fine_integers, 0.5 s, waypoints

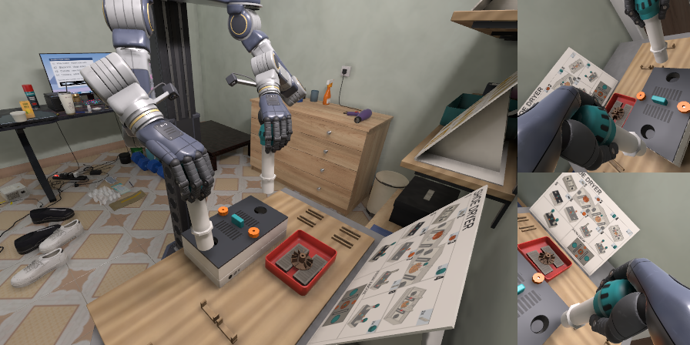R 502 -321 265, 12 6 -99, 94 31 13, 28, tips 15 24 124, 22 66 126, 4 68 126, -12 61 122, -28 62 109. L 453 -51 264, 11 -7 -99, -82 56 -13, 28, tips 15 -24 124, 21 -67 126, 4 -66 125, -12 -61 121, -28 -62 109. Base. Camera 864 -536 529, -59 65 -48, 73 69 4
50224,-32135,26526,17998,24871,1819,2775,1514,2450,12400,2177,6644,12571,430,6804,12582,-1249,6087,12181,-2795,6246,10891,45312,-5106,26396,-14311,27238,-1781,2815,1509,-2377,12437,2145,-6744,12603,389,-6640,12543,-1210,-6068,12134,-2795,-6210,10899,0,0,0

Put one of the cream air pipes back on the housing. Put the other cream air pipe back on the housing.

46126,-28790,23632,16294,25686,2311,1347,1640,4498,11816,2084,5385,12200,462,5988,12286,-1252,6160,12183,-2789,6242,10893,46510,-8981,23606,-13630,27346,-2318,1411,1709,-4560,11837,2054,-5259,12196,423,-5974,12323,-1211,-6062,12137,-2781,-6246,10901,-3,-10,-2
